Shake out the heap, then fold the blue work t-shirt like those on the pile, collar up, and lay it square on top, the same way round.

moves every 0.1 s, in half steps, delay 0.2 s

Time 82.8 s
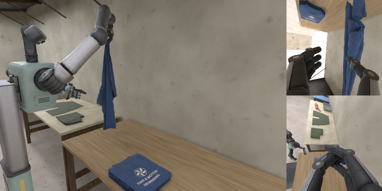C513 R429478632472561574573463558000t500510639i523486639m500520652r477486639e438478519 L373587620593531479522501598069t500544645i523458647m500457647r477457646e233542626

hold
hold
hold
hold
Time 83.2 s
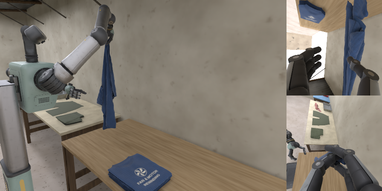C513 R429478632472561574573463558000t500511639i523486639m500520652r477486639e438478519 L373587620593531479522501598069t500544645i523458647m500457647r477457646e233542626

hold
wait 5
R503500493501502494500
R508498488503504488500e500490482
R512496484504506482500e503490475
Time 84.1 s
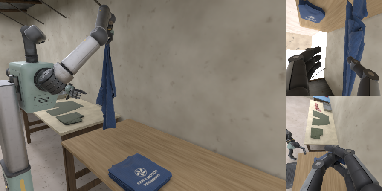C513 R429478632474562574572462558000t500510639i523486639m500520652r477486639e438478519 L373587620593531479522501598069t500544645i523458647m500457647r477457646e233542626

R517498482505506476500e505490476
R520498481506508474500e506490474
R519500483506508474500e504492473
R518498484506508474500
